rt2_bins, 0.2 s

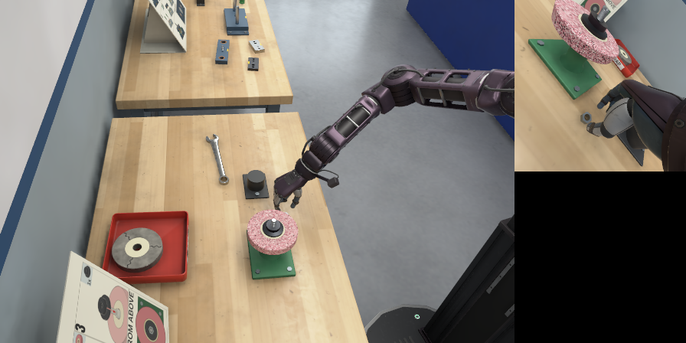R 486 -363 40, 0 0 -100, 100 3 0, 18, tips 13 18 105, 12 61 105, 5 37 62, -8 34 55, -18 33 50. Base. Camera 861 316 940, -27 -65 -71, -94 34 5

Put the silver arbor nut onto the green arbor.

0 128 129 120 127 127 132 199 128 128 128 128 128 128 128 128 128 128 128 128 128 128 128 128 128 128
